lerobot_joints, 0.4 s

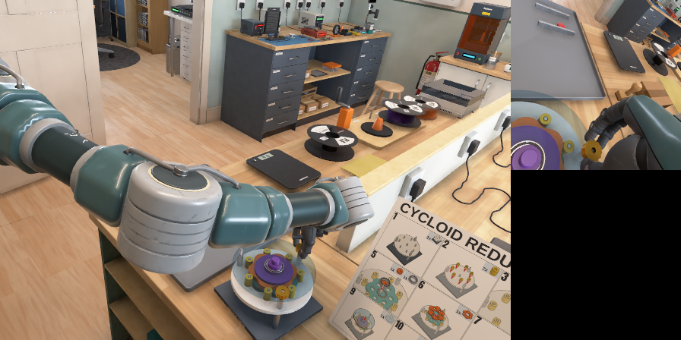R joints 76 80 -91 74 -52 58 110, 499 -462 122, -2 2 -100, 66 75 0, 18, tips 15 31 125, 24 64 125, 5 64 125, -10 43 56, -22 42 51. Torso joints 773. Base. Camera -46 -775 659, 65 56 -51, 70 -70 12
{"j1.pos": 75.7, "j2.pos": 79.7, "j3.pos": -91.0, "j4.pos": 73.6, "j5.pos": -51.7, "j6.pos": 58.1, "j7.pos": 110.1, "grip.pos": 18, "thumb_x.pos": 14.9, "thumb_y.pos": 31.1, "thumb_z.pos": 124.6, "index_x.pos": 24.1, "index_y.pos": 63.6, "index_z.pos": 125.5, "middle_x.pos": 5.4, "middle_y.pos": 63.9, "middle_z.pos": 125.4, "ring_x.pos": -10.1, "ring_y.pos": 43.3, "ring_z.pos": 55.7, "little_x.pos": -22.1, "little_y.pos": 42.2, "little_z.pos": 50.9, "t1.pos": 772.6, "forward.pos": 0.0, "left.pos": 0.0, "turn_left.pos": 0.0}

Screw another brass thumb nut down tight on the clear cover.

{"j1.pos": 77.0, "j2.pos": 74.5, "j3.pos": -92.1, "j4.pos": 64.9, "j5.pos": -48.9, "j6.pos": 69.5, "j7.pos": 93.9, "grip.pos": 25, "thumb_x.pos": 14.8, "thumb_y.pos": 28.4, "thumb_z.pos": 124.4, "index_x.pos": 24.3, "index_y.pos": 67.5, "index_z.pos": 125.7, "middle_x.pos": 5.3, "middle_y.pos": 66.6, "middle_z.pos": 125.4, "ring_x.pos": -10.2, "ring_y.pos": 43.5, "ring_z.pos": 55.5, "little_x.pos": -21.8, "little_y.pos": 42.3, "little_z.pos": 51.0, "t1.pos": 773.8, "forward.pos": 0.0, "left.pos": 0.1, "turn_left.pos": 0.0}
